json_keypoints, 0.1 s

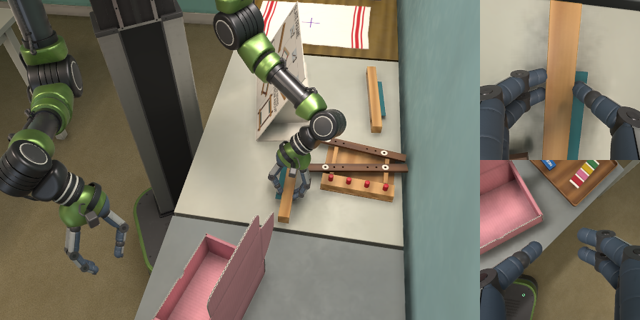R 566 -219 257, 50 0 -87, 30 -94 17, 38, tips 0 -28 145, 12 27 146, -12 27 146. L 409 247 35, 21 -21 -95, -55 -84 6, 25, tips 0 21 145, 12 -21 146, -12 -21 147. Base. Camera 1054 -60 1008, -63 17 -76, 34 94 -6
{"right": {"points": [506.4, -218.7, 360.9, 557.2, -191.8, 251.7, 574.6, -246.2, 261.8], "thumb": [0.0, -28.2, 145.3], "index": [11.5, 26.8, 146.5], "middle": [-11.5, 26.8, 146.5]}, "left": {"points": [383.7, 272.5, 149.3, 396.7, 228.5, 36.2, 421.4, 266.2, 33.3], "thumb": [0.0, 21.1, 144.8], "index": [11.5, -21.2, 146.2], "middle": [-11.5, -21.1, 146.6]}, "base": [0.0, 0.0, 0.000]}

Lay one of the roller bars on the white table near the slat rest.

{"right": {"points": [506.3, -218.9, 361.0, 557.1, -191.8, 251.7, 574.6, -246.6, 261.9], "thumb": [0.0, -28.5, 145.4], "index": [11.5, 26.5, 146.6], "middle": [-11.5, 26.5, 146.6]}, "left": {"points": [407.4, 257.0, 151.6, 424.6, 219.2, 38.0, 441.1, 244.3, 36.1], "thumb": [0.0, 7.5, 139.6], "index": [11.5, -9.7, 142.7], "middle": [-11.5, -9.7, 142.9]}, "base": [-0.1, 0.0, 0.000]}
